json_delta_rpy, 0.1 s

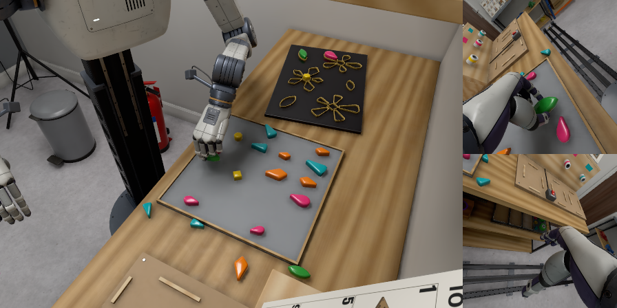R 190 -370 85, 0 0 -100, 100 0 0, 96, tips 15 -12 123, 21 106 124, 4 106 125, -13 107 122, -28 104 102. L 323 73 61, 0 0 -100, -44 90 0, 14, tips 15 -25 124, 15 -65 126, 6 -44 69, -10 -40 61, -21 -40 55. Base. Camera 876 -247 724, -56 40 -73, 60 80 -2

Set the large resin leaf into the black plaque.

{"left": {"position": {"x": -3.0, "y": 22.9, "z": 2.3}, "rotation": {"roll": 0.0, "pitch": 0.0, "yaw": 4.0}, "grip": 0.00}}
